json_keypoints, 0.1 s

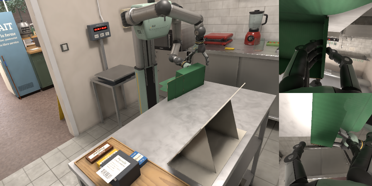R 454 111 1049, -10 9 -99, -94 -33 6, 115, tips 0 -67 145, 23 102 129, 0 66 147, -23 102 129. L 430 139 942, 97 -2 -25, 2 100 -1, 4, tips 0 9 145, 23 -13 146, 0 -13 147, -23 -13 145. Base. Camera 1393 -991 1516, -78 45 -44, 55 83 -11
{"right": {"points": [465.9, 100.1, 1167.7, 517.6, 134.0, 1044.8, 390.7, 88.9, 1053.0], "thumb": [0.0, -66.9, 145.3], "index": [23.0, 102.4, 129.0], "middle": [0.0, 65.7, 146.7], "ring": [-23.0, 102.4, 129.3]}, "left": {"points": [313.4, 141.0, 971.9, 429.9, 151.0, 942.4, 429.5, 127.2, 942.6], "thumb": [0.0, 8.5, 144.7], "index": [23.0, -13.2, 146.5], "middle": [0.0, -13.0, 146.5], "ring": [-23.0, -13.3, 145.3]}, "base": [0.0, 0.0, 0.000]}

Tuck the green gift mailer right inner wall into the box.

{"right": {"points": [465.8, 93.6, 1172.8, 513.2, 128.1, 1048.3, 393.1, 68.0, 1058.8], "thumb": [0.0, -67.7, 145.1], "index": [23.0, 101.8, 129.5], "middle": [0.0, 65.8, 146.8], "ring": [-23.0, 102.5, 129.2]}, "left": {"points": [313.3, 141.0, 971.8, 429.8, 149.2, 942.4, 429.5, 129.2, 942.5], "thumb": [0.0, -6.5, 137.4], "index": [23.0, -4.0, 143.3], "middle": [0.0, -6.6, 143.7], "ring": [-23.0, -9.7, 143.9]}}
